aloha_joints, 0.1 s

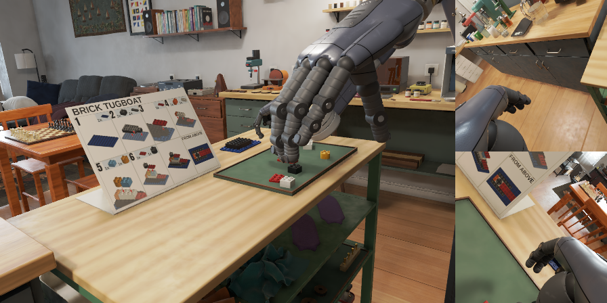R joints -2 47 93 115 -13 -92 -69, 297 -502 93, 0 -1 -100, 83 -56 0, 51, tips 15 14 124, 23 80 125, 6 80 125, -10 41 66, -22 39 59. L joints 25 56 -13 98 21 -115 2, 535 284 296, 0 0 -100, -100 0 0, 96, tips 15 12 123, 21 -106 124, 4 -106 125, -13 -107 122, -28 -104 102. Torso joints 645. Base. Camera 731 606 396, -23 -93 -29, -96 26 -6
[0.437, 0.977, -0.229, 1.718, 0.372, -2.002, 0.030, 1.00, 0.015, 0.012, 0.123, 0.021, -0.106, 0.124, 0.004, -0.106, 0.125, -0.013, -0.107, 0.122, -0.028, -0.104, 0.102, -0.037, 0.821, 1.628, 2.013, -0.232, -1.614, -1.209, 0.53, 0.015, 0.014, 0.124, 0.023, 0.080, 0.125, 0.006, 0.080, 0.125, -0.010, 0.041, 0.066, -0.022, 0.039, 0.059, 0.645, 0.000, 0.000, 0.000]

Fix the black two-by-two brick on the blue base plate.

[0.437, 0.977, -0.229, 1.718, 0.371, -2.002, 0.030, 1.00, 0.015, 0.012, 0.123, 0.021, -0.106, 0.124, 0.004, -0.106, 0.125, -0.013, -0.107, 0.122, -0.028, -0.104, 0.102, -0.016, 0.782, 1.613, 2.018, -0.169, -1.731, -1.307, 0.53, 0.015, 0.014, 0.124, 0.023, 0.080, 0.125, 0.006, 0.079, 0.125, -0.010, 0.041, 0.065, -0.022, 0.040, 0.059, 0.645, 0.000, 0.000, 0.000]
